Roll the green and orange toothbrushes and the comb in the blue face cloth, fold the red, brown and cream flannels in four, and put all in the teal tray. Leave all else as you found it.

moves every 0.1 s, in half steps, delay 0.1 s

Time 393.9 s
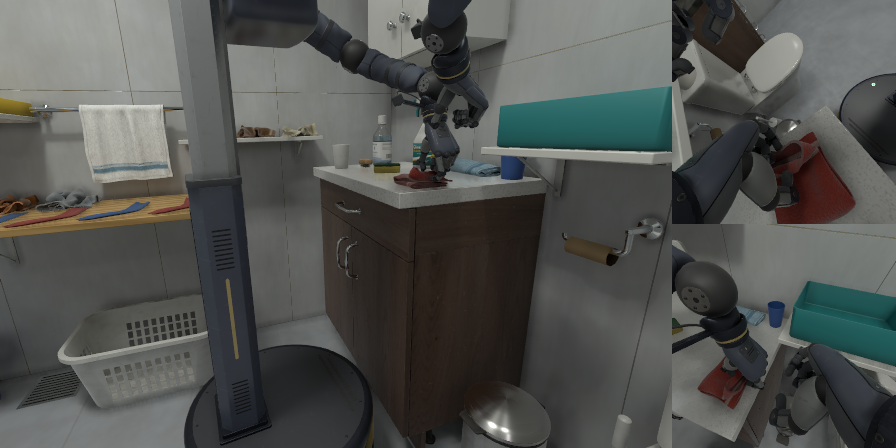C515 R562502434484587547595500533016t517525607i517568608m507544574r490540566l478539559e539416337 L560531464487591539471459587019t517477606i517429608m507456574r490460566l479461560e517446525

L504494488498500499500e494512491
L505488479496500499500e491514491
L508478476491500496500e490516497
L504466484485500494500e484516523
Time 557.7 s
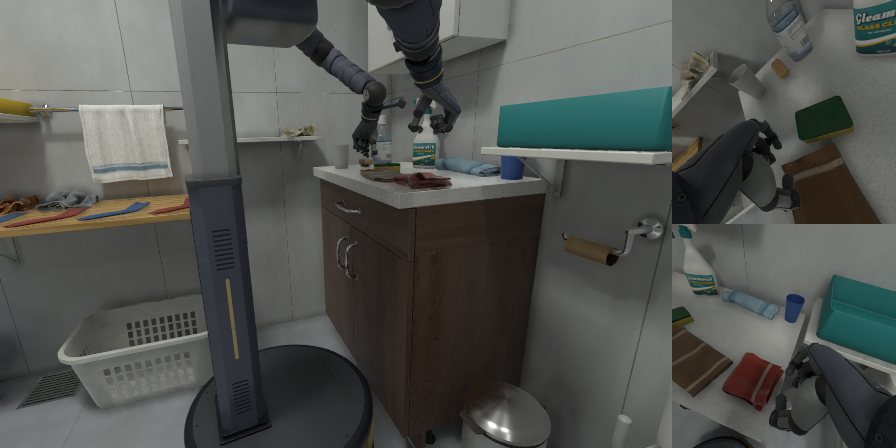C515 R554505451479590537594508533018t517524606i517570608m507543574r490541566l478539560e516458348 L530524544502599490525490404024t517481606i517426608m507457574r490460566l478461559e490431573

L502524497501504498500
L502530494503504500500
L501534496e496534485
L501534496e492534487
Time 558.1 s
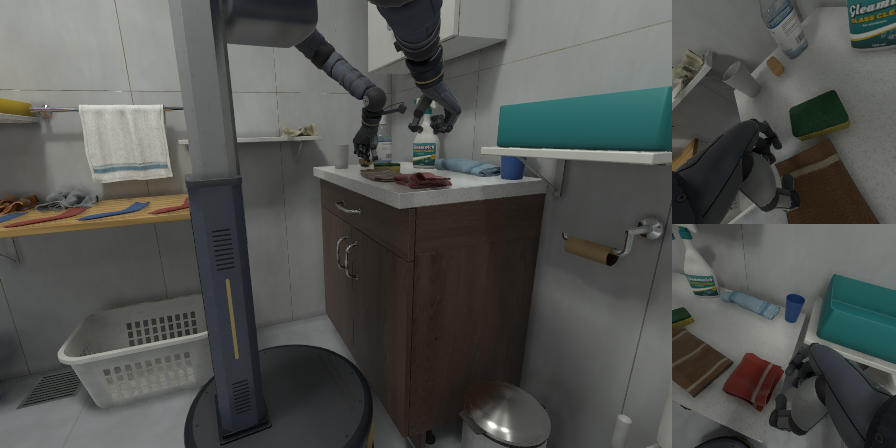C515 R555505451479590538594508533018t517524606i517570608m507543574r490541566l478539560e516458348 L530531543502600491523491403024t517481606i517426608m507457574r490460566l478461559e491437570

L501528498500502500500
L501518498
L501512498
L500506500
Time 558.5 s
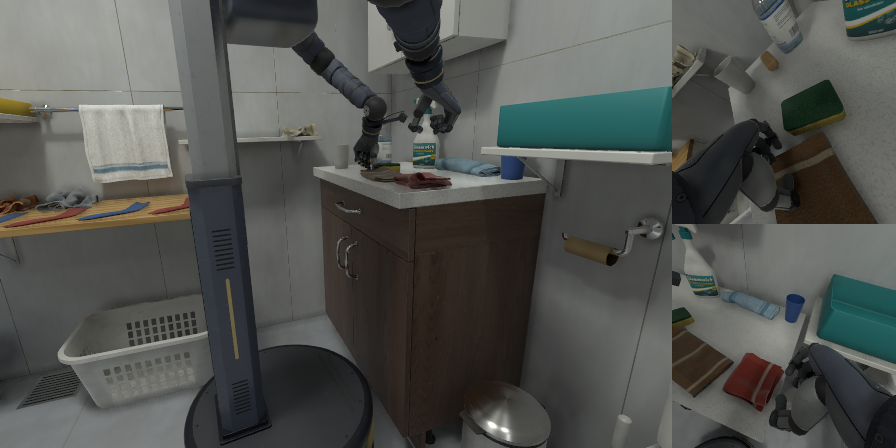C515 R554505451479590538594508533018t517524606i517570608m507543574r490541566l478539560e516458348 L531535542502600491522491403024t517481606i517426608m507457574r490460566l478461559e491440568

hold
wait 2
L500500500
L500502500
L501504498
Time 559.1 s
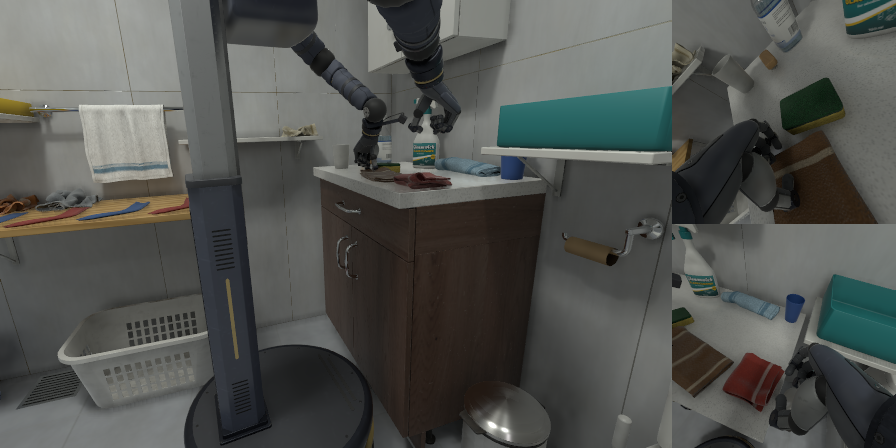C515 R554505451479590538594508533018t517524606i517570608m507543574r490541566l478539560e516458348 L531536542502600491522491403024t517481606i517426608m507457574r490460566l478461559e490440568

L501506498
L500506500
L500508500500498500500
L500508500
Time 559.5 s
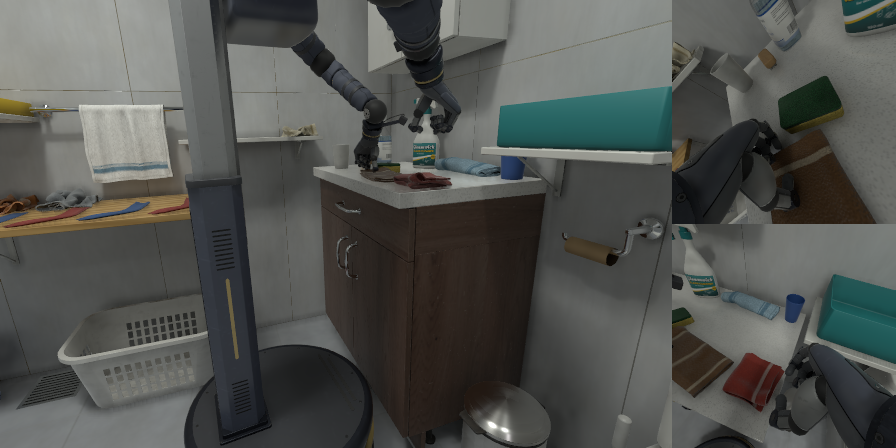C515 R554505451479590538594508533018t517524606i517570608m507543574r490541566l478539560e516458348 L531537542502600491522491403024t517481606i517426608m507457574r490460566l478461559e491441568

hold
hold
hold
L499502502
Lt500500501
hold
hold
L500502500
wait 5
L500504497t500499500i500502500
Lt500496499i500505499m500500498r500500499l500499499
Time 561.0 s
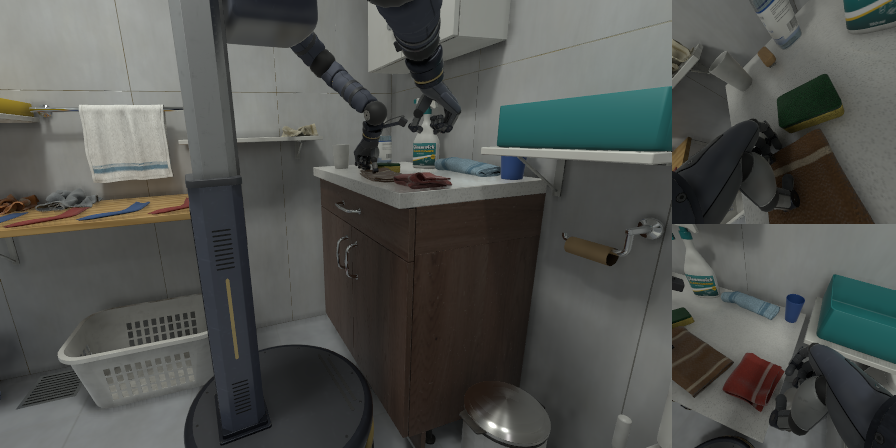C515 R554505451479590538594508533018t517524606i517570608m507543574r490541566l478539560e516458348 L531538542502600491523491403024t516481607i517426608m507457574r490460566l478461559e491442567

L501502496t500499500i500501500m499500500r500500501l501500500
L501502496t500497500i500503499m500500499r500500499
L501502496t501495499i501505498m500500497r500500497l500500498
L501504496t501491498i502509497l501500497
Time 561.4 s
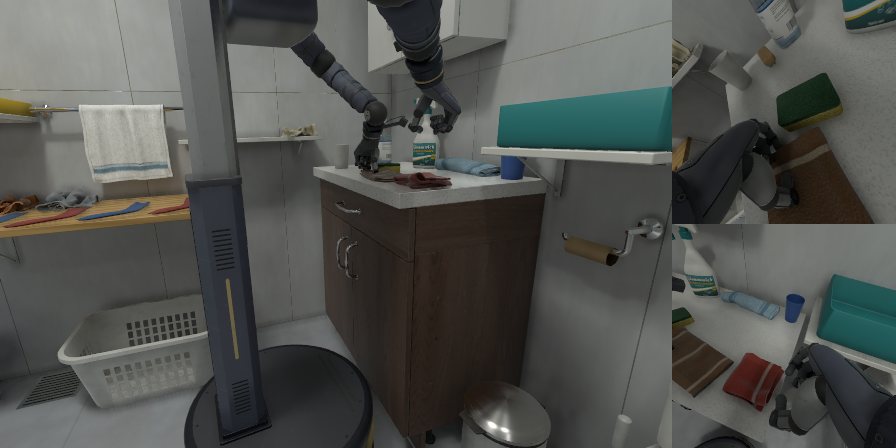C515 R554505451479590538594508533018t517524606i517570608m507543574r490541566l478539560e516458348 L531538541502600491523491403018t516477605i517430607m506457573r490460565l479461559e491442567

L501504496t501491499i501508498m500500497r500500497
L501504496t501492499i501506499m500500497r500500497l501499497
L501504496i500504500m500500497l500500498
L501504496t501495499i501504500m500500497r500500497l500500498
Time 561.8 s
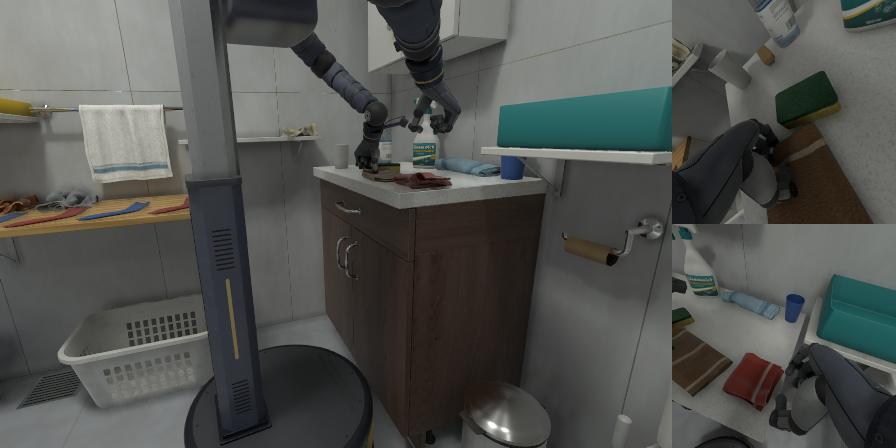C515 R554505451479590538594508533018t517524606i517570608m507543574r490541566l478539560e516458348 L531539540502600491523491403006t517469604i518438605m506456569r490460561l479460555e491442566

Lt501495499i501505499m500500497r500500497l500500498
L501504496t501494499i501505499m500500497l500499498
Lt501494499i500505499m500500497r500499498l500499498
L502502497t501494500i501505500m500499498
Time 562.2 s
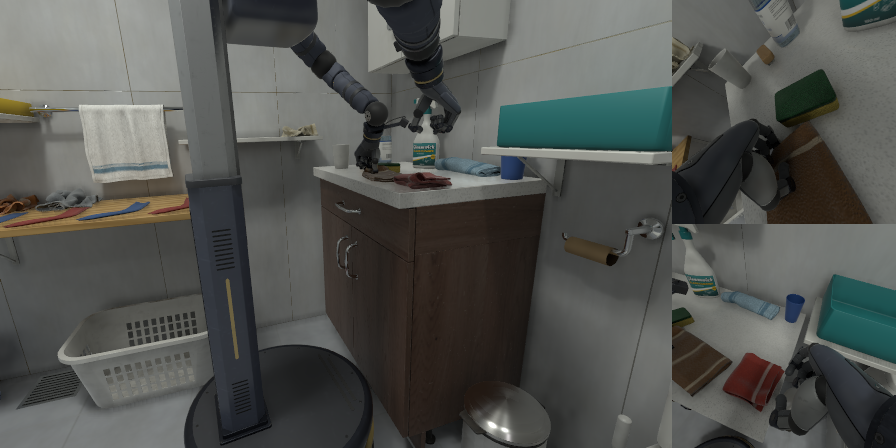C515 R554505451479590538594508533018t517524606i517570608m507543574r490541566l478539560e516458348 L531539539502600491523491403000t518464603i519442604m506456565r490460558l479460553e492443566

L502504497m500499498r499499499l500499499
L501504496t501494499i501506498m500499499r499499499l500499499
Lt501494499i500507498
Lr500499499l500499499
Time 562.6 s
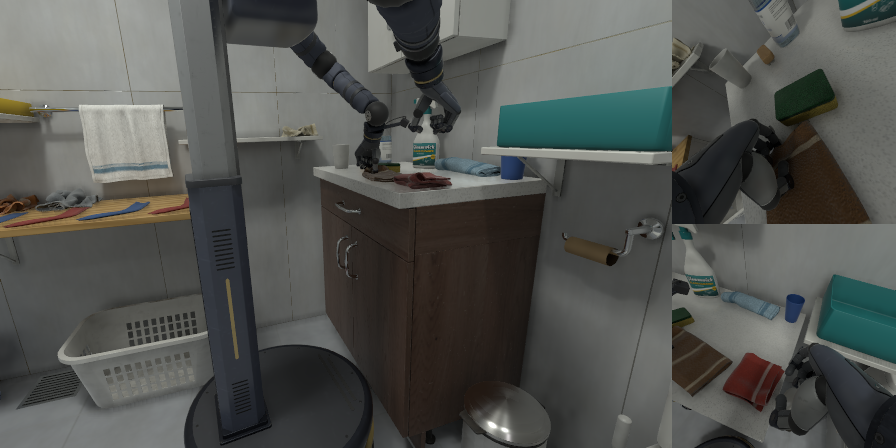C515 R554505451479590538594508533018t517524606i517570608m507543574r490541566l478539560e516458348 L531539539502600491523491403000t518462604i519443606m506455563r490459557l478459551e492443565

Lt501494498r500499499
Lt501493498i501507497r500498499
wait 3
L501504498
hold
hold
R502500497 L500502497
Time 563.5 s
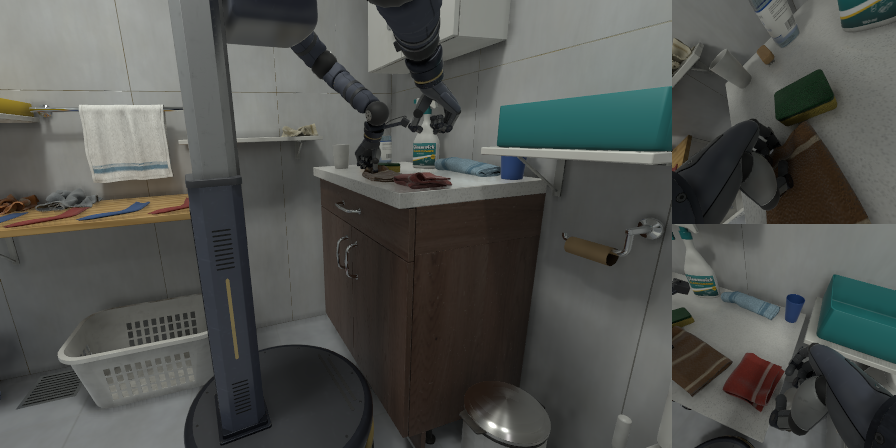C515 R554505451479590538594508533018t517524606i517570608m507543574r490541566l478539560e516458348 L532538539502600491523491403000t517462604i519443606m506455563r490457556l478458551e492443565

R503500492 L501496496502502501500
R507500487502500501500 L500488493
R508498481503502502500 L500482490502502501500i502508497
R509498477506502502500 L502476487503504500500t502493497
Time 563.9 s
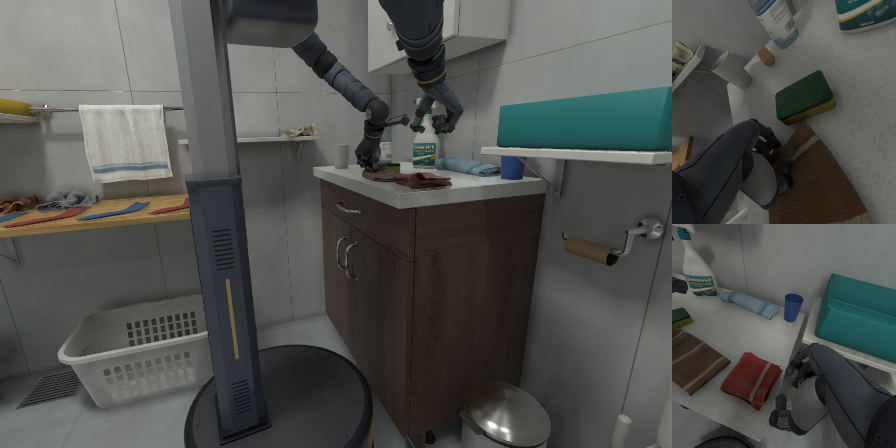C515 R556504448478589540594509532018t517524606i517570608m507543574r490541566l478539560e517455345 L532535537502600493521492403000t517462605i519444607m506455563r490457556l478458551e493442565

R509496477506500502500 L502472484504504501500
R509498477506500502500 L501472481504504501500t501492497i500508496
R511498478 L504476478504504501500
R510498480503502502500 L503478475506506502500
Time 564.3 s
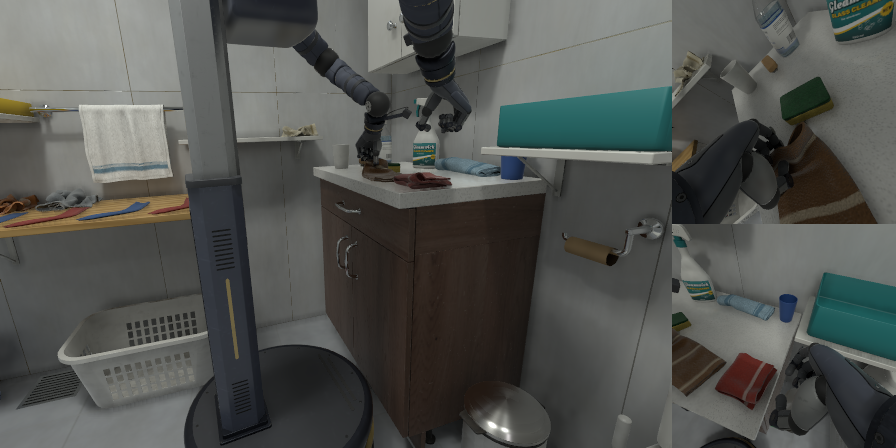C515 R558504444477587543594509533018t517524606i517570608m507543574r490541566l478539560e517449340 L532530533501600496519495402000t517462605i519444608m506455563r490457556l478458551e495441564

R510498483506502502500 L501478474506506502500i502509495
R508500481506500502500 L501480474507504500500e523494482
R507498480504500501500 L503482472509504501500t502492496
R507498480504500501500 L504486471508506503500
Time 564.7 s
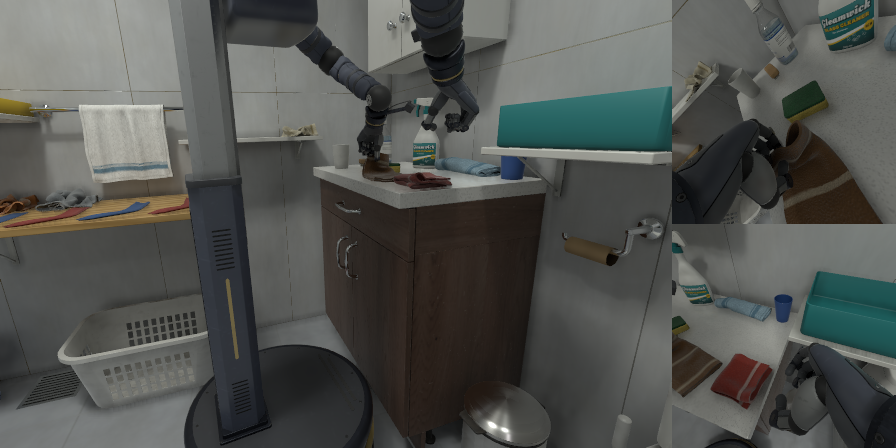C515 R560503440476585546594509532018t517524606i517570608m507543574r490541566l478539560e518443337 L532526528500600501515501401000t517461605i519444608m506455563r490457556l478458551e500440560

R510498480506500502500 L505490469506506502500
R510498480506500502500 L503492468507504500500
R508498481503500502500 L503492468509504501500
R508498481503500502500 L503496468509504501500
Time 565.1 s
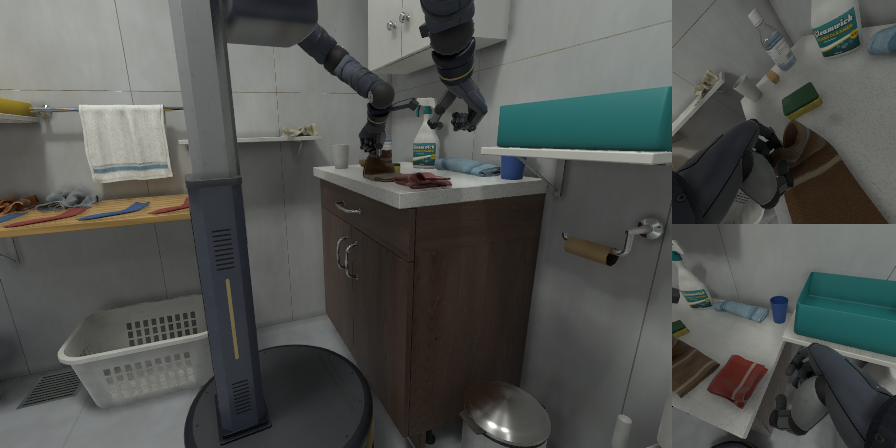C515 R562503435475583550594509533018t517524606i517570608m507543574r490541566l478539560e519436334 L534523520499600508510508401000t517461605i519444608m506455563r490457556l478458551e504442554

R508498481506502502500 L505500466509506501500
R508498481 L503504465508506499500
R507498483504500501500 L502506467508506499500
R506498485504500501500 L501508471507504500500e519508464
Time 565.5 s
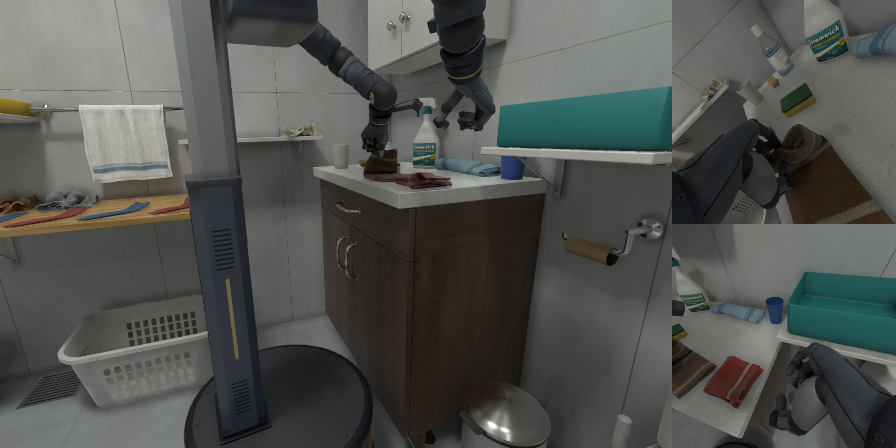C515 R564502432475581553594508532018t517524606i517570608m507543574r490541566l478539560e520431332 L534524514499599513507513401000t517461605i519444608m506455563r490457556l478458551e508445546

R505500486503500502500 L502508477507504500500
R504500491 L503504482
L500504490502502501500
L501502496
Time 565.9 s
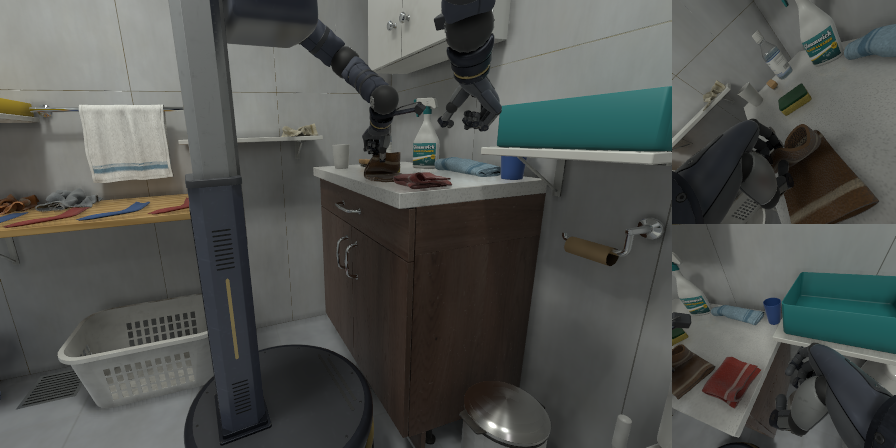C515 R564502430474580554594509532018t517524606i517570608m507543574r490541566l478539560e522427331 L535526510499599517504517402000t517461605i519444608m506455563r490457556l478458551e510446541

hold
R500498500
hold
hold
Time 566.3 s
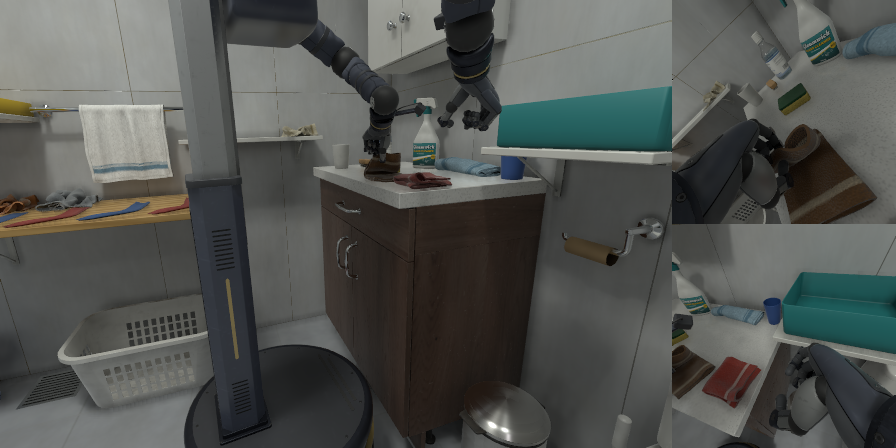C515 R565502430474580554594509532018t517524606i517570608m507543574r490541566l478539560e522427331 L535525510499599517504517402000t517461605i519444608m506455563r490457556l478458551e510447541

L498500499503500500500
L499502494
L500506490504500501500
L501506486507500500500
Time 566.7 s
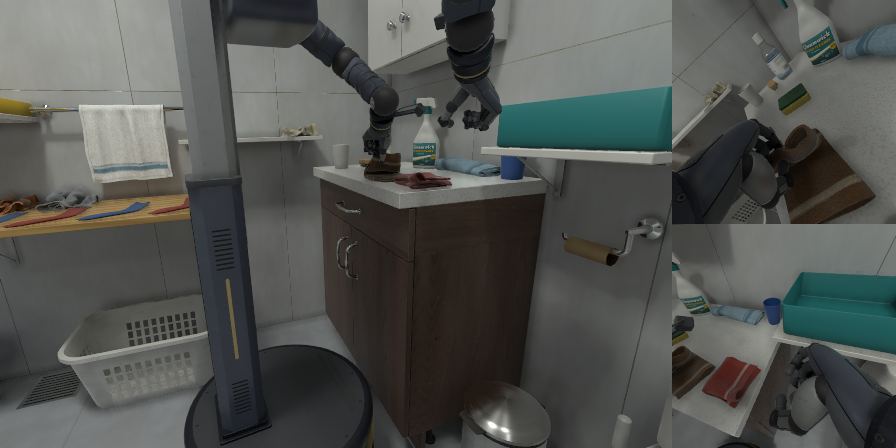C515 R564502430474580554594509532018t517524606i517570608m507543574r490541566l478539560e522427331 L535526509499598519504519402000t517461605i519444608m506455563r490457556l478458551e511447539

L502508480507502500500
L501512478507502500500
L500514480508502499500
L501514481508502499500
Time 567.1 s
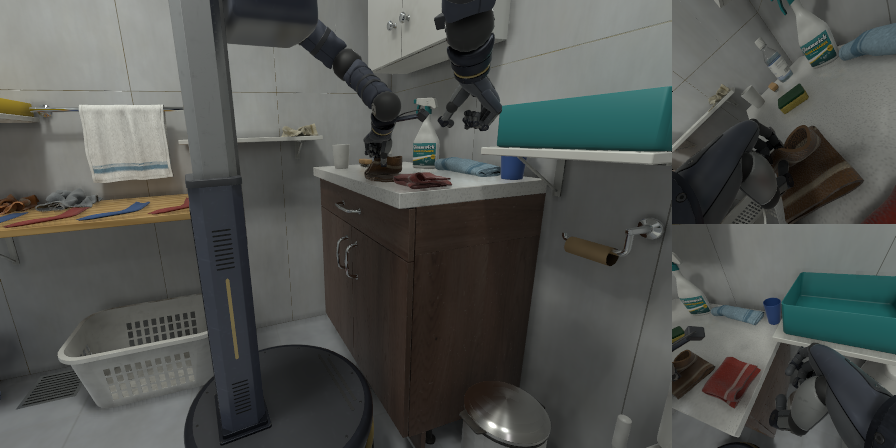C515 R565502430474580554594509532018t517524606i517570608m507543574r490541566l478539560e522427331 L535528505499597525503525403000t517461605i519444608m506455563r490457556l478458551e511450532

L502514484507502500500
L502514487504502501500
L501510491503502500500e491516486
L501506496e490516493
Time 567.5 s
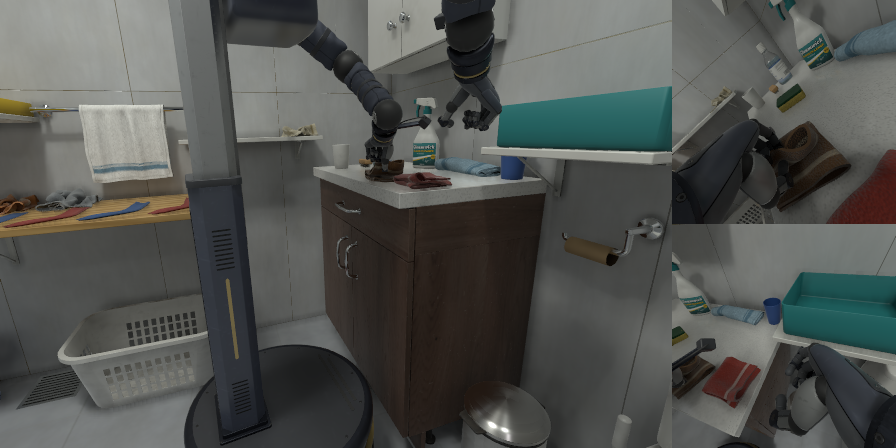C515 R565502430474580554594509532018t517524606i517570608m507543574r490541566l478539560e522427331 L536531502500596529502529404000t517461605i519444608m506455563r490457556l478458551e511453526

L498502499
hold
hold
hold
L500500497t501494498i501507496m500500501r500500501l500500501
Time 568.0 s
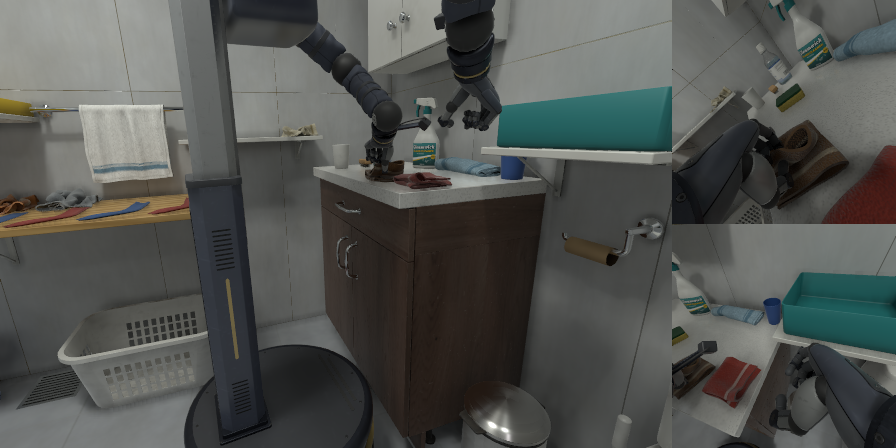C515 R565502430474580554594509532018t517524606i517570608m507543574r490541566l478539560e522427331 L536532502500596529502529404000t517461605i519444608m506455563r490457556l478458551e510454526

L501500496t500502500i499498498m500501505r500501502l501502502
L501500496t500511502i498489499m500501509r500501505l501501505
L501500496t500514502i498486500m500499508r500502505l500502505
L499500494497500500500t500514501i498487500m500500503l500501503
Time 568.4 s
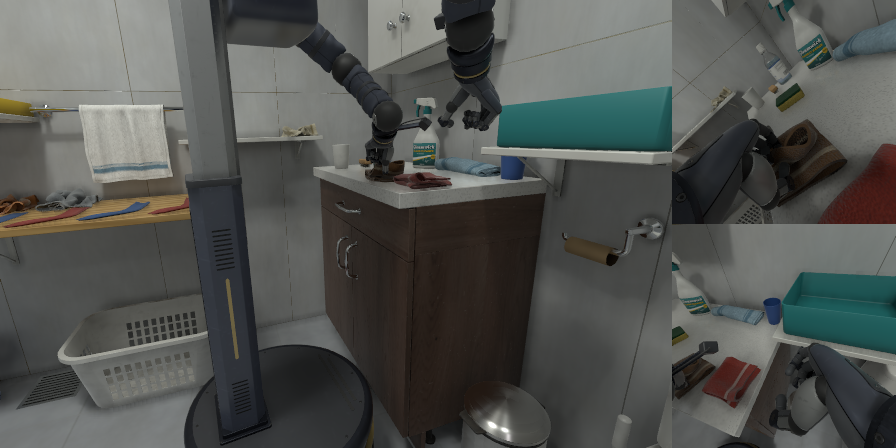C515 R564502430474580554594509532018t517524606i517570608m507543574r490541566l478539560e522427331 L536532500500596529502529404013t517473607i517432607m506455571r490459561l478460556e510455525

L500500493t500507500i499494500m500500504r500500502l500500502
L501500496i500499500m500501503r500500502l501500502
L501500496r500500502
L499500494r500500502l500500502
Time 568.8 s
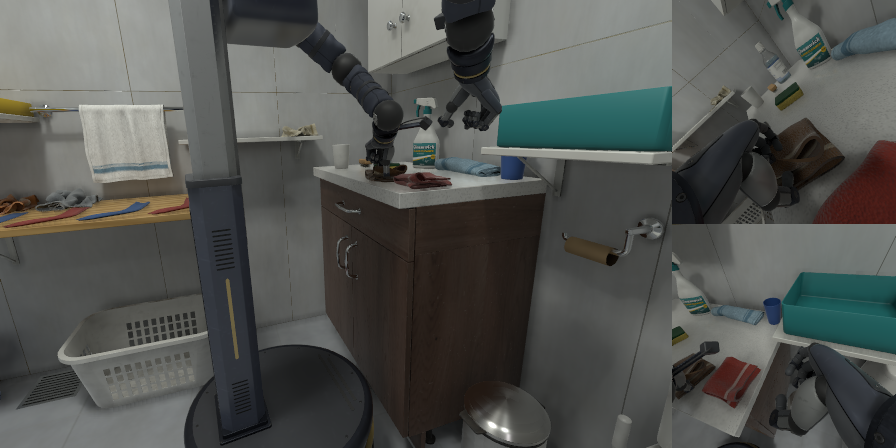C515 R564502430474580554594509532018t517524606i517570608m507543574r490541566l478539560e522427331 L536532499500596528502528404019t517477606i517429607m506456574r490459563l479460558e510455525

L500498493497500500500r500500502
Ll500500501
L501500496t499502500i499498500r500501501
L501498496r500501501
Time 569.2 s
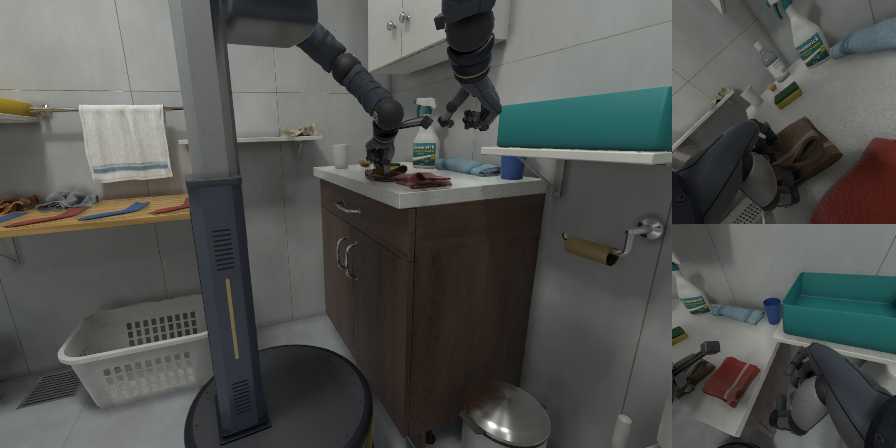C515 R564502430474580554594509532018t517524606i517570608m507543574r490541566l478539560e522427331 L536532498499596527502527404020t517477606i517429607m506456574r490459565l478460559e510455524

L499496494497502500500l501501501
L500490493496506499500
L501486491494508501500t500502500i500498500
L501482488493508500500
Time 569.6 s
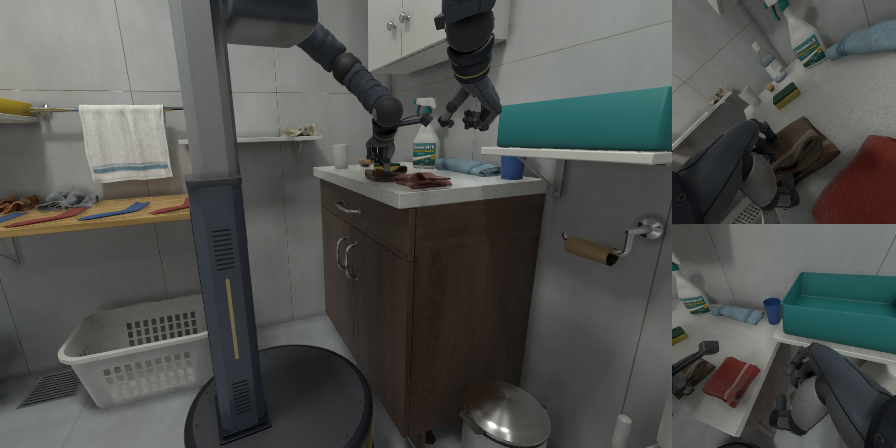C515 R564502430474580554594509532018t517524606i517570608m507543574r490541566l478539560e522427331 L536529496500597523497523403023t517480606i516426608m506456574r490460566l479461560e511454525

L501480488493510500500
L500476493492510501500
L501476496492508501500
L500474497493508500500
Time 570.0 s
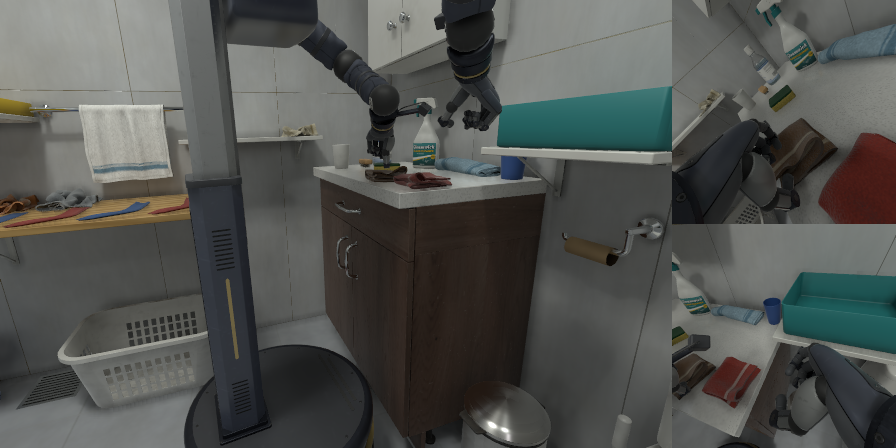C515 R564502430474580554594509532018t517524606i517570608m507543574r490541566l478539560e522427331 L536525494501598518491518402024t517481606i517426608m506456574r490460566l479461560e512451529

L500474497494508501500
L500474500493508503500
L501474498492508501500
L501476498493508500500
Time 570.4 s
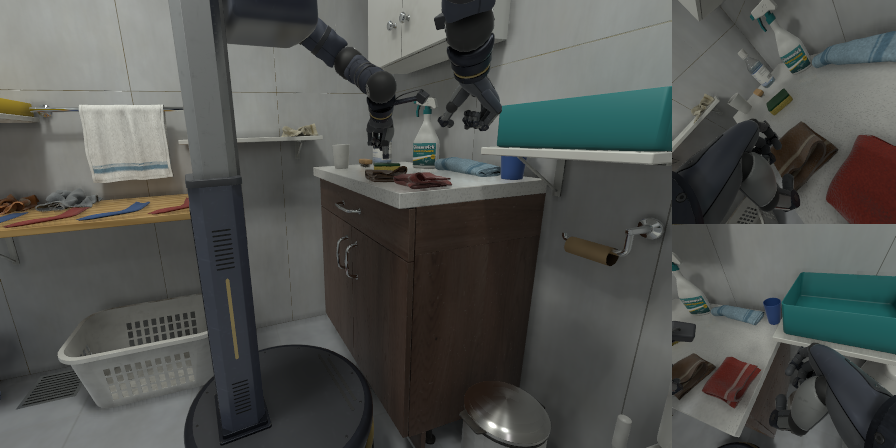C515 R564502430474580554594509532018t517524606i517570608m507543574r490541566l478539560e522427331 L537518493502599512484512402024t517481606i517426608m506456574r490460566l479461560e513448534

L500480497494506501500
L501486498497504500500
L500492500499502502500
L499498502499502502500
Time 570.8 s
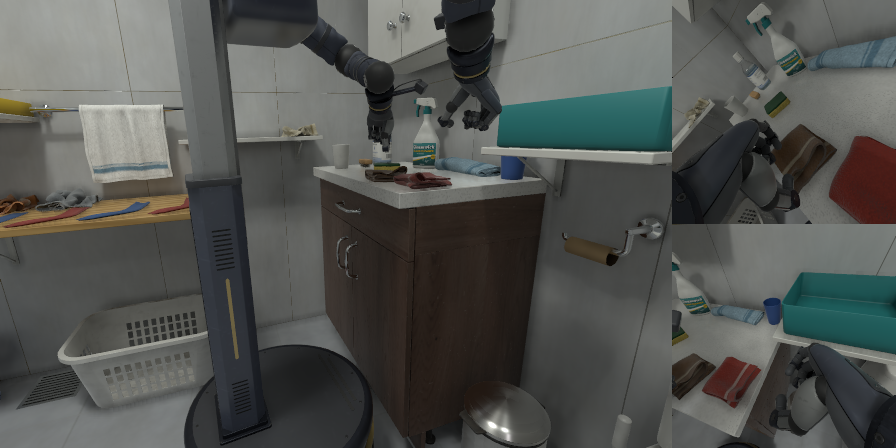C515 R564502430474580554594509532018t517524606i517570608m507543574r490541566l478539560e522427331 L537516493501600509481509402024t517481606i517426608m506456574r490460566l479461560e513446536

hold
L500500500
hold
L499498502
L499494509
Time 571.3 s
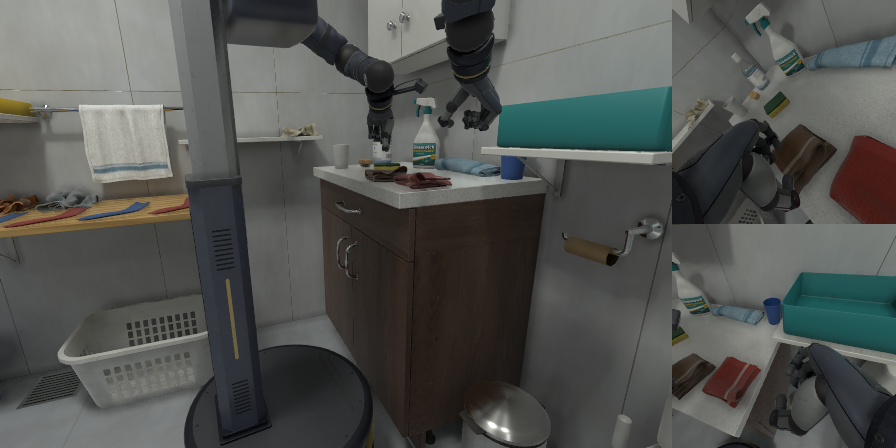C515 R564502430474580554594509532018t517524606i517570608m507543574r490541566l478539560e522427331 L536515493501600509481509402024t517481606i517426608m506456574r490460566l479461560e513446536

L499488519498504499500
L497478535497508500500
L495468551496510502500
L496460564494510501500e485452573
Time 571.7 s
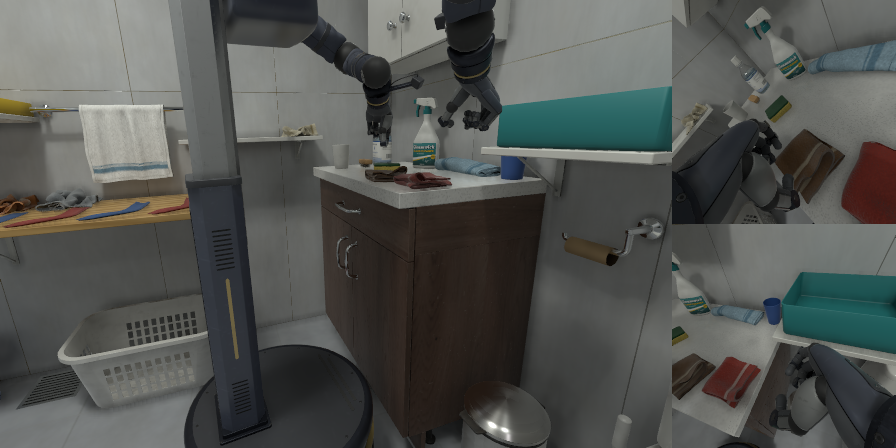C515 R565502430474580554594509532018t517524606i517570608m507543574r490541566l478539560e522427331 L536511500501600507476507403024t517481606i517426608m506456574r490460566l479461560e511441545

L495454573494510501500
L491454575496510502500
L488456575496510502500
L487460577496508502500e453444575
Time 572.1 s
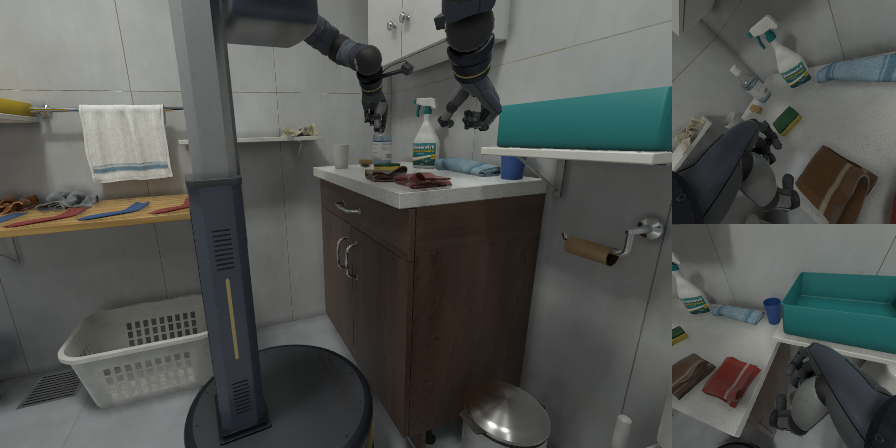C515 R565502430474580554594509532018t517524606i517570608m507543574r490541566l478539560e522427331 L534501516501600503468503405024t517481606i517426608m506456574r490460566l479461560e504430563

L484462577497504500500e448446569
L479466576497500500500e439452564
L475470576
L472474576500496500500
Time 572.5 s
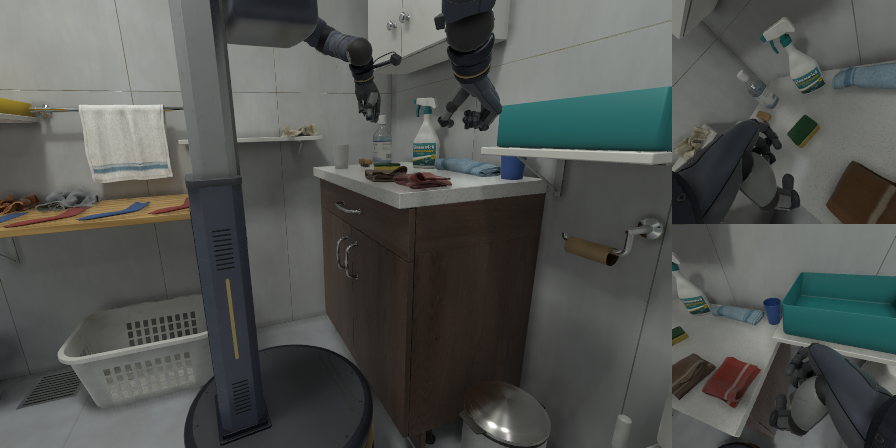C515 R565502430474580554594509532018t517524606i517570608m507543574r490541566l478539560e522427331 L530493533500600501467501406024t517481606i517426608m506456574r490460566l479461560e490419577

L468476578500494500500
L466476579500492500500e418464542
L464478578500490500500e415468535
L465480576500488500500e412474530
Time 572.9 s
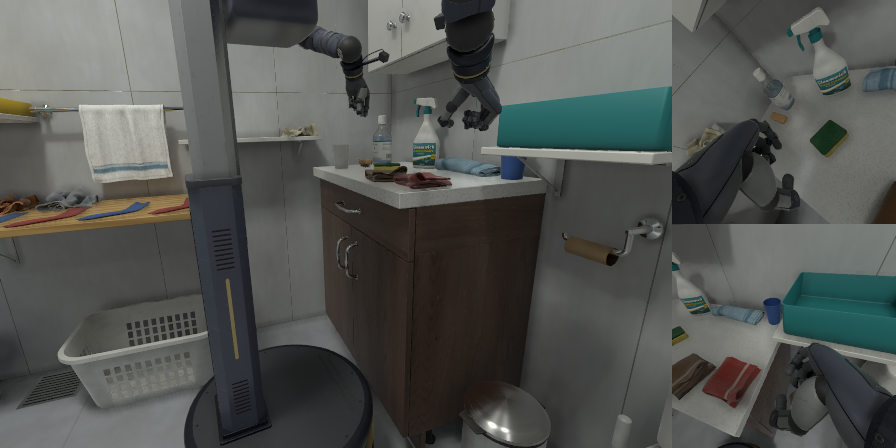C515 R564502430474580554594509532018t517524606i517570608m507543574r490541566l478539560e522427331 L522488550501600500473501404024t517481606i517426608m506456574r490460566l479461560e472412587

L464482578500488500500e408474525
L462482576500490500500e408474518
L461482575500488500500
L461482575500488500500
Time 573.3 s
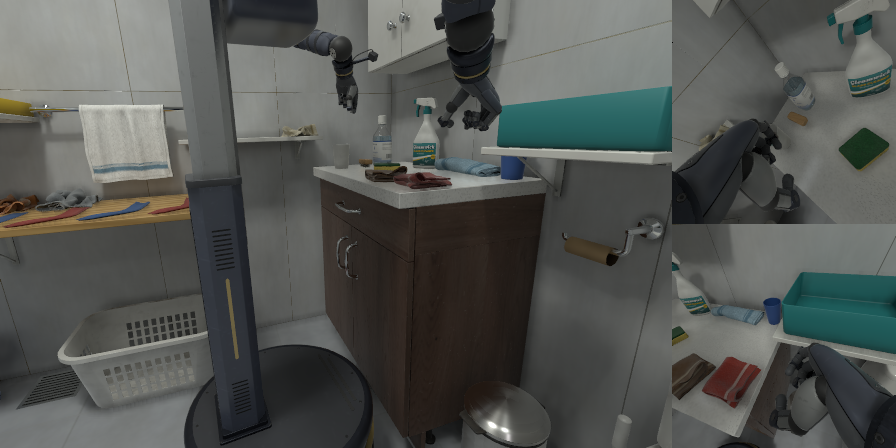C515 R564502430474580554594509532018t517524606i517570608m507543574r490541566l478539560e522427331 L514484567501600500481500402024t517481606i517426608m506456574r490460566l479461560e451407590

L456486574502486501500
L453488569502484501500
L450490565500484500500
L444494561500484500500
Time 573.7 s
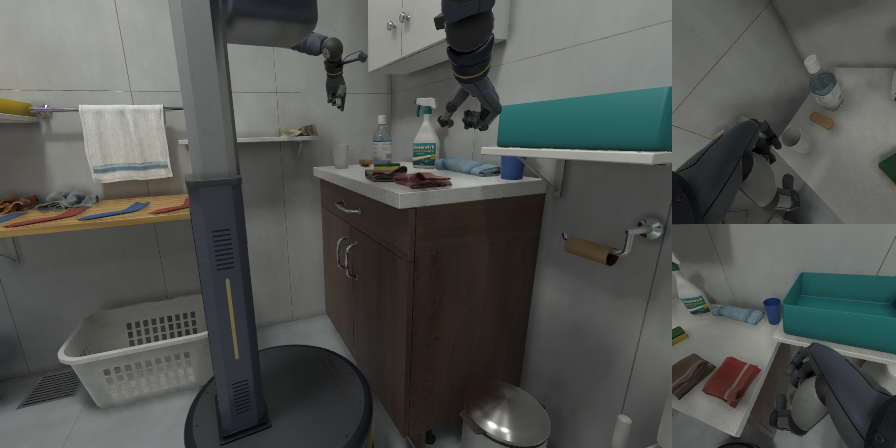C515 R564502430474580554594509532018t517524606i517570608m507543574r490541566l478539560e522427331 L503481582500600500492500400024t517481606i517426608m506456574r490460566l479461560e433405589

L438496559500480500500
L434500554500478500500
L431502551502478501500
L429504547502478501500
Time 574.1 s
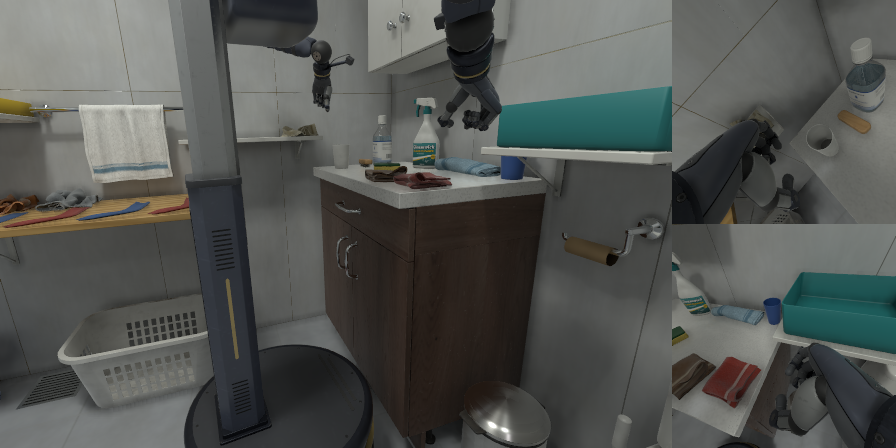C515 R564502430474580554594509532018t517524606i517570608m507543574r490541566l478539560e522427331 L489481594500600500508500400024t517481606i517426608m506456574r490460566l479461560e417405584

L427506546500476500500
L424506547500476500500e442502468
L424506547501476498500e446504466
L424506544500474500500e447502467
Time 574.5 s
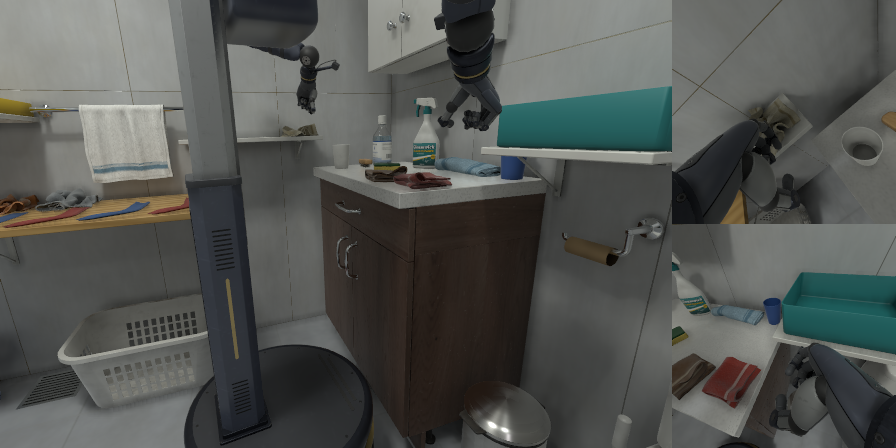C515 R564502430474580554594509532018t517524606i517570608m507543574r490541566l478539560e522427331 L470483606501600500528500404024t517481606i517426608m506456574r490460566l479461560e403405577

L425508542500476500500e458502470
R500502500 L433508538502478501500
L444506533502480501500
L460504525500486500500
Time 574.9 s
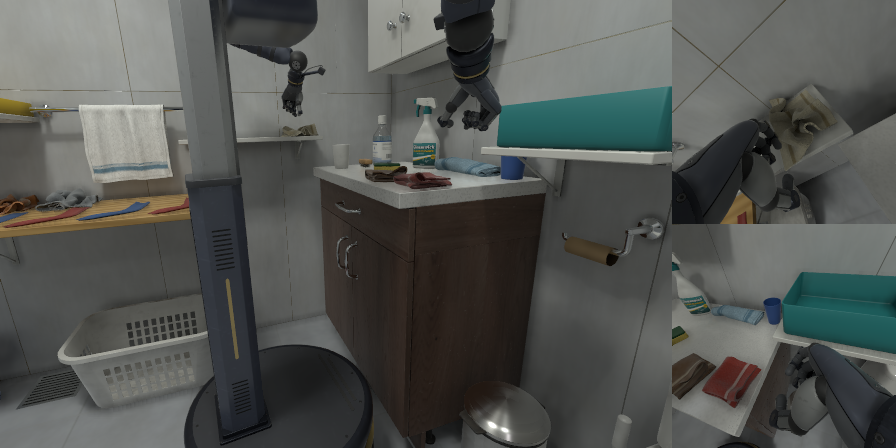C515 R564502430474580554594509532018t517524606i517570608m507543574r490541566l478539560e522427331 L456484614500600500543500410024t517481606i517426608m506456574r490460566l479461560e396405572

L475502514500492500500
L488500506
hold
hold
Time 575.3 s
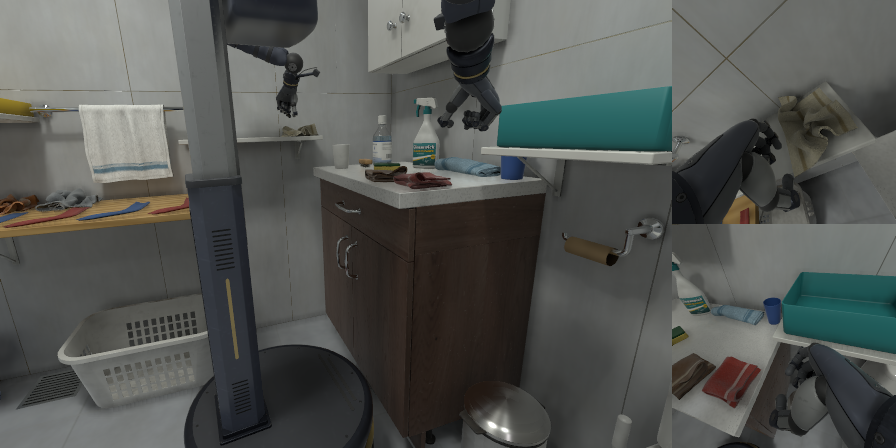C515 R564502430474580554594509532018t517524606i517570608m507543574r490541566l478539560e522427331 L454485615500600500545500411024t517481606i517426608m506456574r490460566l479461560e394405570

hold
L500504500
L498510499502502501500
L497518500
L494526501503502502500
L492532501505502504500
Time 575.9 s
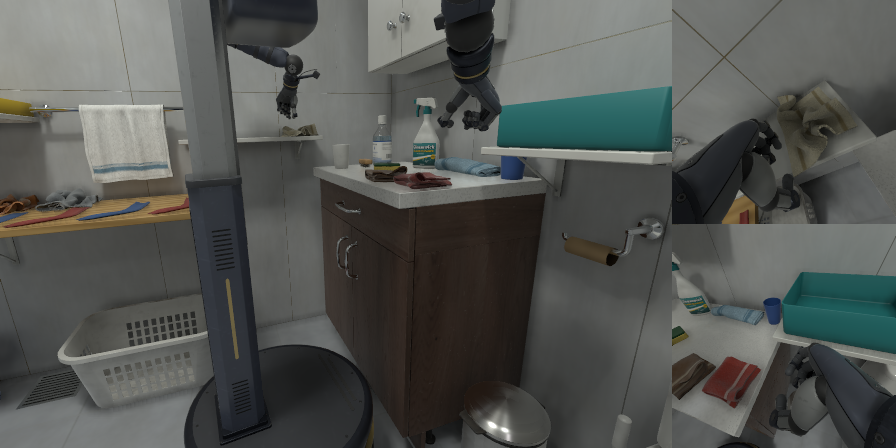C515 R564502430474580554594509532018t517524606i517570608m507543574r490541566l478539560e522427331 L454487615500600501544501410024t517481606i517426608m506456574r490460566l479461560e396404572

L492536501504502501500
L493534503504504501500
L493528503
L494520501503502502500
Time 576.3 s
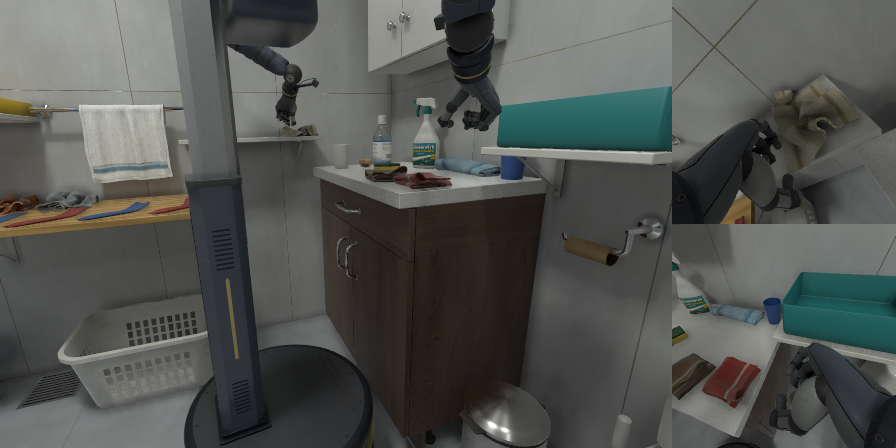C515 R564502430474580554594509532018t517524606i517570608m507543574r490541566l478539560e522427331 L452495616498600505542505410024t517481606i517426608m506456574r490460566l479461560e398404574

L498512499
hold
hold
L500500500
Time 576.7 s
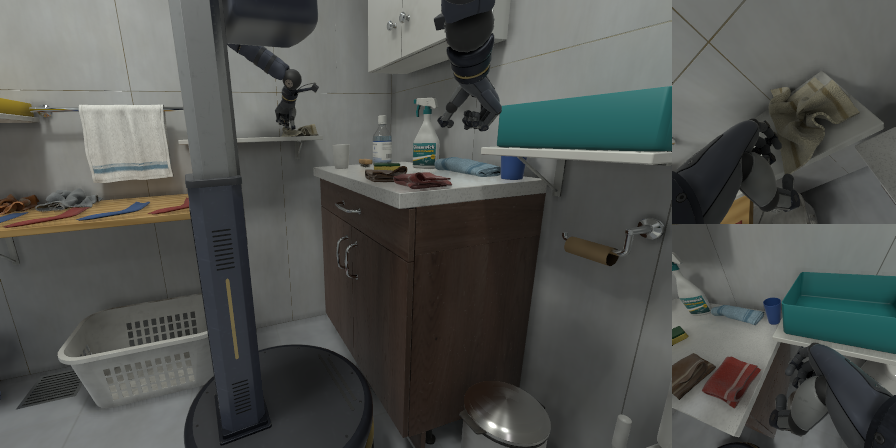C515 R564502430474580554594509532018t517524606i517570608m507543574r490541566l478539560e522427331 L451497616497600506542506409024t517481606i517426608m506456574r490460566l479461560e399404575

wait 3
L499502502
L499506502
L499508504
L499508504
L499510504
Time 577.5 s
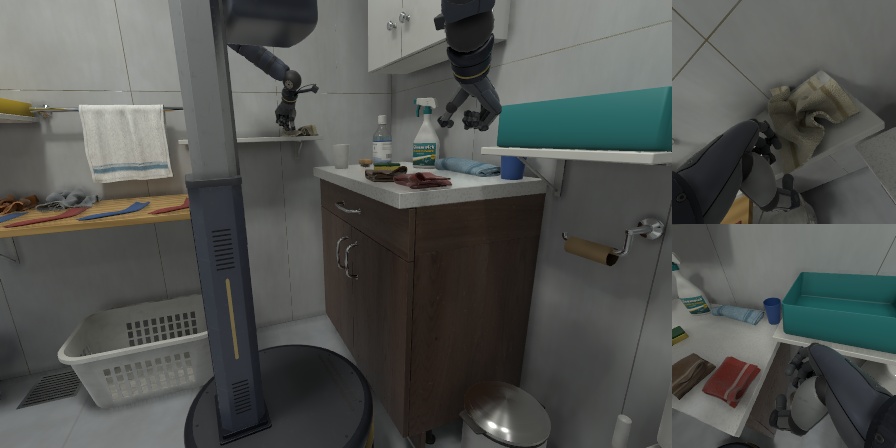C515 R564502430474580554594509532018t517524606i517570608m507543574r490541566l478539560e522427331 L451499617497600506542506409024t517481606i517426608m506456574r490460566l479461560e400404575

L499510504
L499510502
L499512502
L499512502
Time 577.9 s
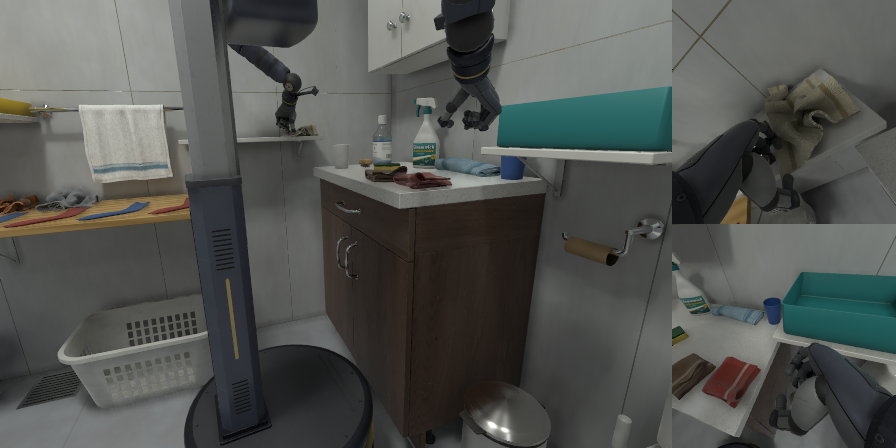C515 R564502430474580554594509532018t517524606i517570608m507543574r490541566l478539560e522427331 L451501617497600506542506409024t517481606i517426608m506456574r490460566l479461560e402404576

L500510500
L500508500e510496510
L500506500e511492508
L500504500e505494506
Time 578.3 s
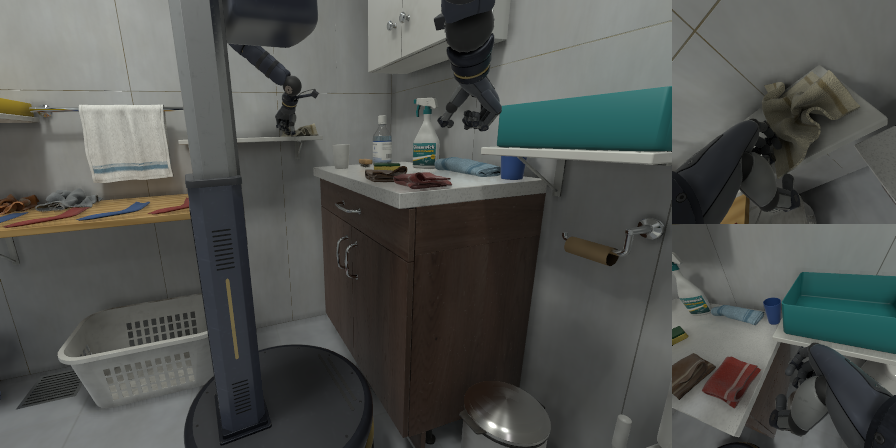C515 R564502430474580554594509532018t517524606i517570608m507543574r490541566l478539560e522427331 L451503617497600506542506409024t517481606i517426607m506456574r490460566l479461560e404403578

Le503498502
L500502500
hold
hold
hold
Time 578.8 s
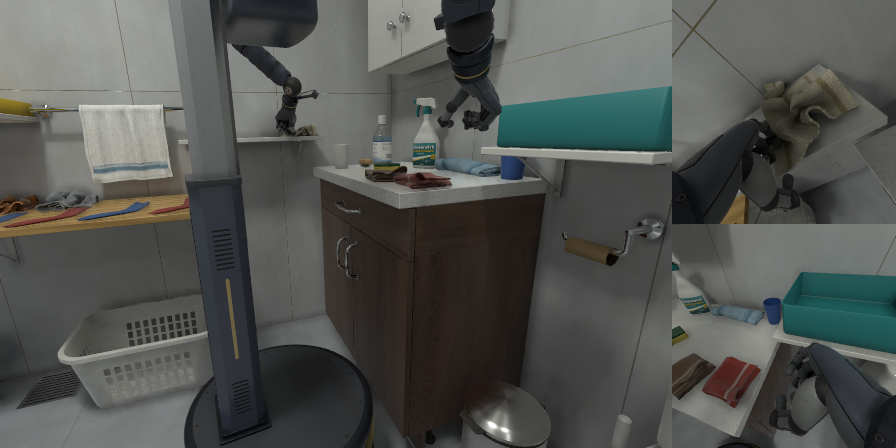C515 R564502430474580554594509532018t517524606i517570608m507543574r490541566l478539560e522427331 L451504617497600506542507409024t517481606i516426608m506456574r490460566l479461560e405403578

hold
L500502500
hold
hold
L500502500i499500501
hold
hold
L500504500
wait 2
Li500501500
L499504502t500497499i501504499m500500499r500500499l500500499
L498502503t500496500i500504500m499500500r500500501
L496502505t500498500i500502500m500500499r500500499
